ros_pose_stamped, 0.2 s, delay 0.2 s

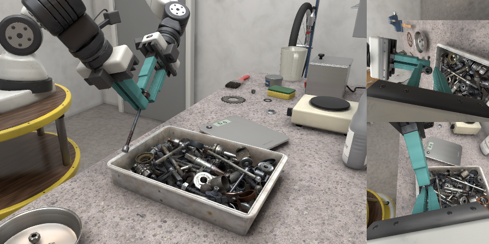R 612 74 171, 15 58 -80, 96 9 25, 6. L 605 108 185, 22 -81 -54, 19 58 -79, 29. Camera 1032 -426 403, -48 78 -40, 85 52 0
right_pose: {position: {x: 0.6120, y: 0.0737, z: 0.1706}, orientation: {x: -0.610, y: -0.727, z: -0.284, w: 0.135}}
right_gripper: {position: 0.0058}
left_pose: {position: {x: 0.6047, y: 0.1083, z: 0.1852}, orientation: {x: 0.036, y: 0.877, z: -0.459, w: 0.142}}
left_gripper: {position: 0.0293}

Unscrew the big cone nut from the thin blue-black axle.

right_pose: {position: {x: 0.6120, y: 0.0736, z: 0.1707}, orientation: {x: -0.610, y: -0.727, z: -0.284, w: 0.135}}
right_gripper: {position: 0.0003}
left_pose: {position: {x: 0.6053, y: 0.1095, z: 0.1848}, orientation: {x: 0.415, y: 0.774, z: -0.350, w: 0.326}}
